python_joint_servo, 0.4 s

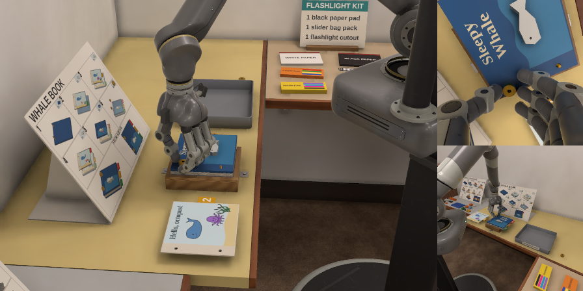R joints -29 46 37 107 -53 48 -123, 338 446 80, 0 0 -100, -94 -34 0, 23, tips 0 -24 176, 30 19 178, 0 22 178, -30 20 177. Torso joints 758. Base. Camera -636 1040 804, 69 -50 -52, -59 -81 -1
arm.servo_j([-0.497, 0.795, 0.648, 1.873, -0.926, 0.836, -2.152])
arm.gripper.move(0.023)
arm.move_thumb(0.000, -0.024, 0.176)
arm.move_index(0.030, 0.019, 0.178)
arm.move_middle(0.000, 0.022, 0.178)
arm.move_ring(-0.030, 0.020, 0.177)
torso.move(0.758)
base.move(0.000, 0.000, 0.000)

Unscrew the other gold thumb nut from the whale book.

arm.servo_j([-0.585, 0.751, 0.533, 1.875, -0.785, 0.785, -1.699])
arm.gripper.move(0.024)
arm.move_thumb(0.000, -0.025, 0.176)
arm.move_index(0.030, 0.022, 0.179)
arm.move_ring(-0.030, 0.022, 0.177)
